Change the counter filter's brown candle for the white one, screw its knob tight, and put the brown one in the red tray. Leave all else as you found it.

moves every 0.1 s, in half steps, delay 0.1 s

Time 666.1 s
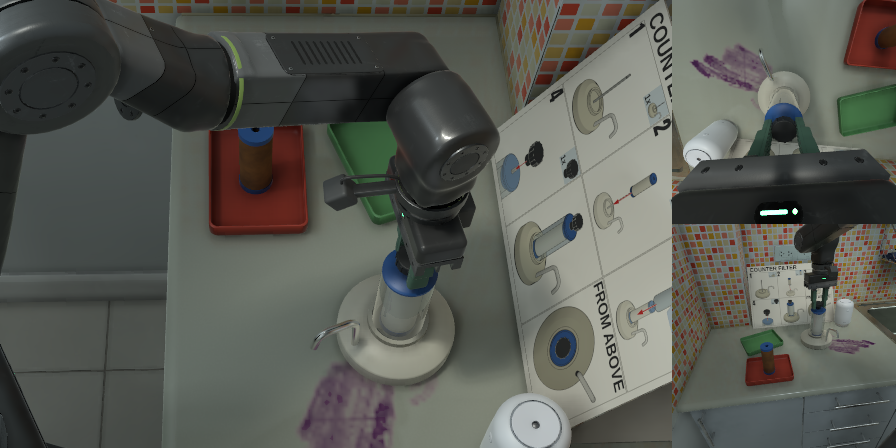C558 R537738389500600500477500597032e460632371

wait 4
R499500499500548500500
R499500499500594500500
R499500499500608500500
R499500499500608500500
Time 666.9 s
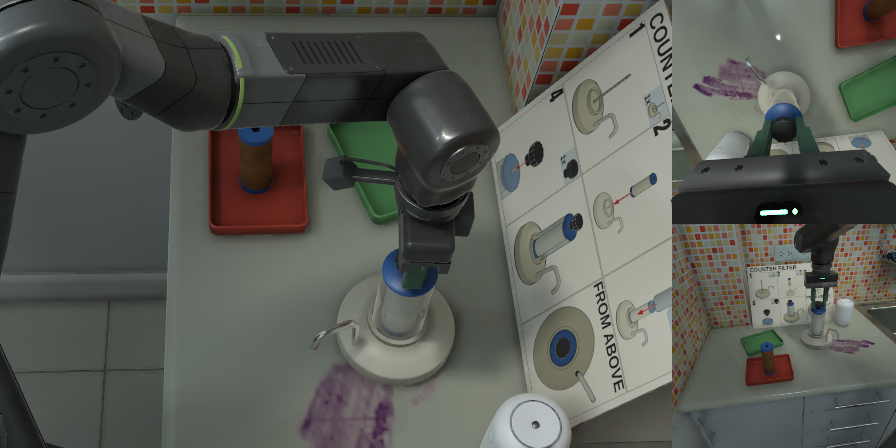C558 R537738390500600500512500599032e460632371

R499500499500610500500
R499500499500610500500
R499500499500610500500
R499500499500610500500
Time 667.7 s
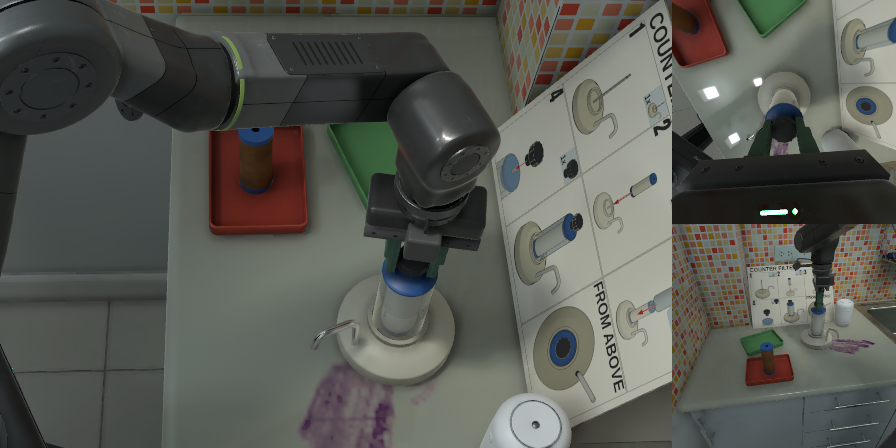C558 R537738390500600500597500478032e460632371

R499500499500610500500
R499500499500610500500
R499500499500610500500
R499500499500610500500
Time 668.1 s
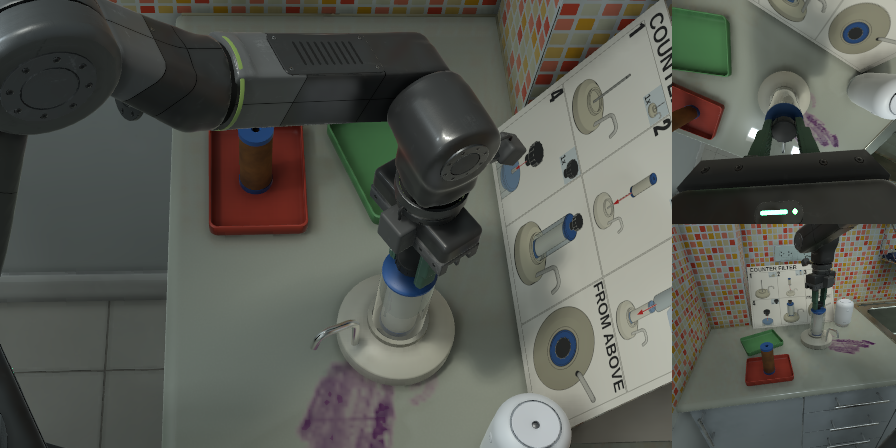C558 R537739390500600500549500413032e460632371

R499500499500610500500
R499500499500610500500
R499500499500610500500
R499500499500608500500
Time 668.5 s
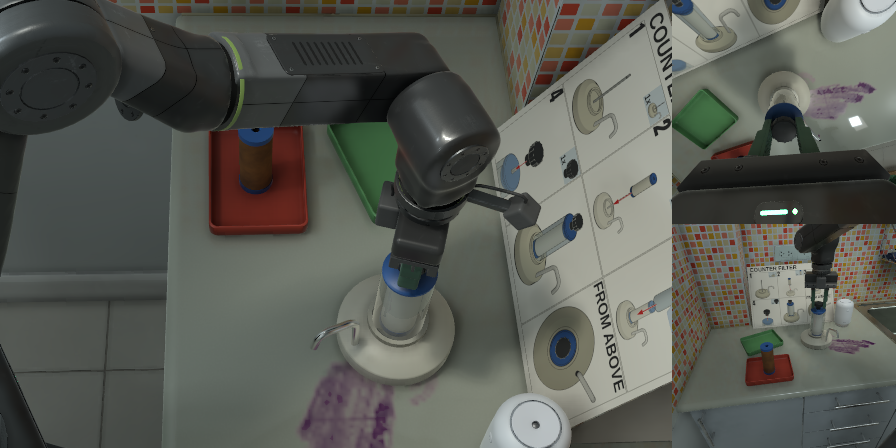C558 R537739390500600500468500405032e460632371

R499500499500608500500
R497500500500610500500
R499500499500610500500
R499500499500610500500
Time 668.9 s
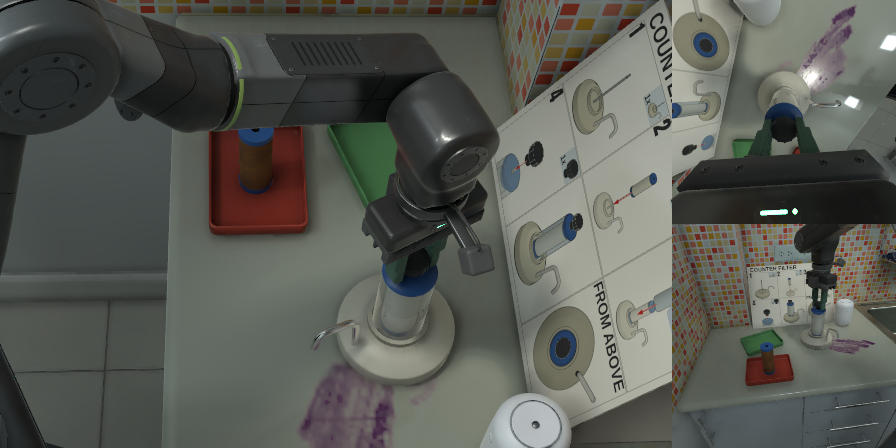C558 R537739389500600500408500460032e460632371

R499500499500610500500
R499500499500610500500
R497500500500610500500
R497500500500602500500
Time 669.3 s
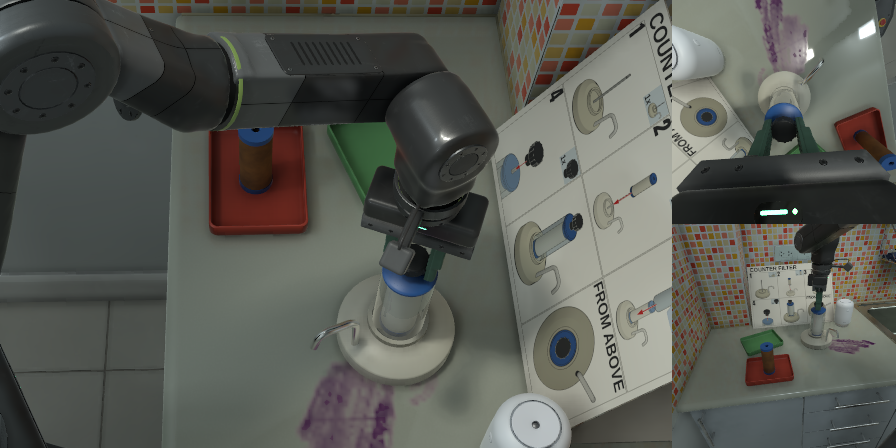C558 R537739389501600500409500542032e459632371

R499500499500562500500
R499500499500522500500
hold
hold
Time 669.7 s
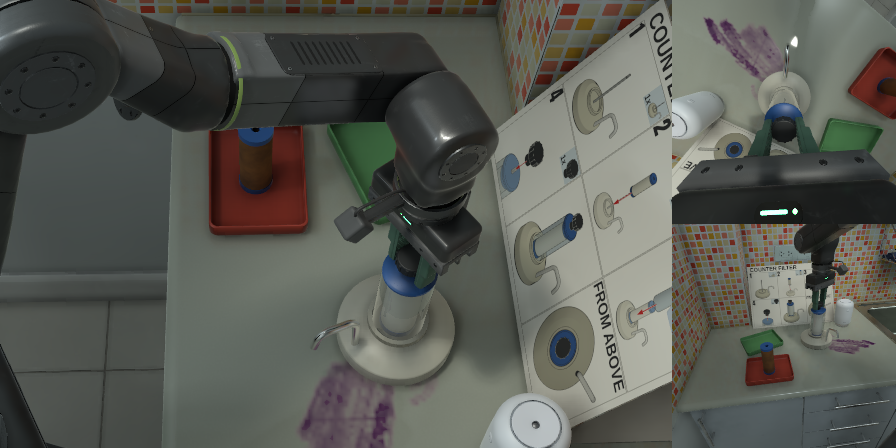C558 R537739389501600500440500580032e460632371

R499500499500500500514
hold
hold
hold
R497498500
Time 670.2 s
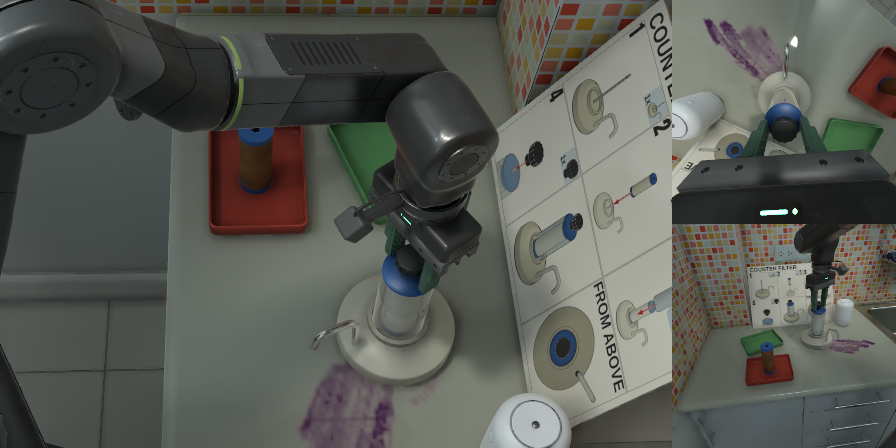C558 R537739389500600500440500580046e460632371

hold
R497498500500492500500
R500498500500454500500
R500498500500416500500
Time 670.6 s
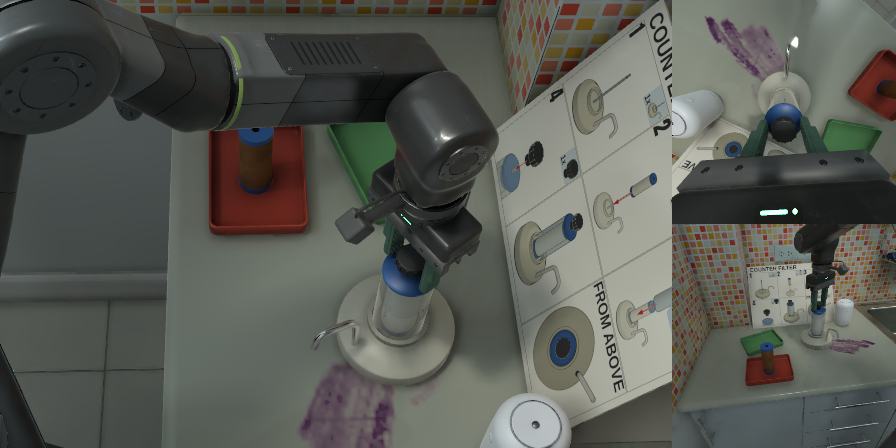C558 R537739389500600500434500575046e460632371

R497500500500400500500
R497500500500396500500
R497498500500396500500
R499498499501396501500
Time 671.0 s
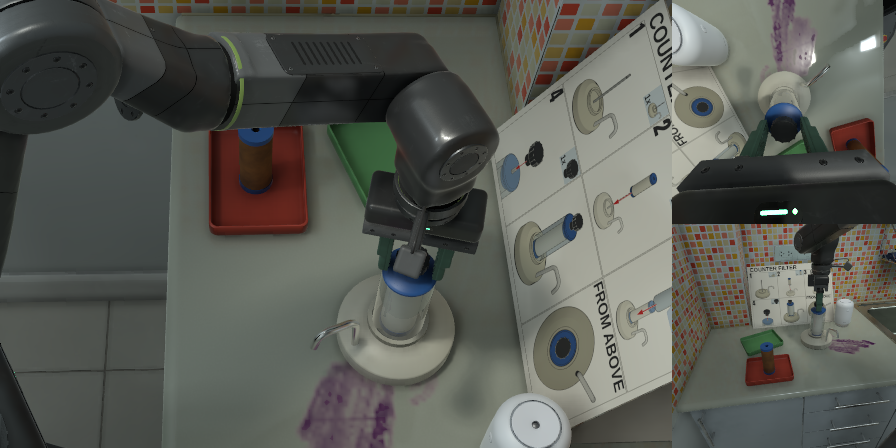C558 R537739390500600500400500509046e460632371

R499498499501396501500
R499500499500396500500
R497498500500396500500
R497498500500396500500
